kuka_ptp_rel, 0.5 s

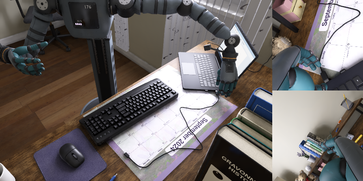R joints 20 27 1 112 -76 56 -133, 435 -68 331, -20 97 17, 98 20 2, 96, tips 15 -12 123, 21 106 124, 4 106 125, -13 107 122, -28 104 102. L joints 53 93 -88 46 146 -53 -68, 272 640 49, -15 0 -99, -99 2 15, 39, tips 15 -21 125, 21 -75 126, 4 -75 125, -13 -94 122, -23 -71 107. Torso joints 660. Camera 1006 296 725, -71 -5 -70, -6 100 -1

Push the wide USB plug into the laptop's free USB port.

L: PTP_REL {A1 -0.96, A2 -0.56, A3 -1.32, A4 -0.06, A5 2.10, A6 1.80, A7 -0.97}
L: GRIP(38.0)
L: SET_little({little_x -0.8, little_y -4.7, little_z 1.6})
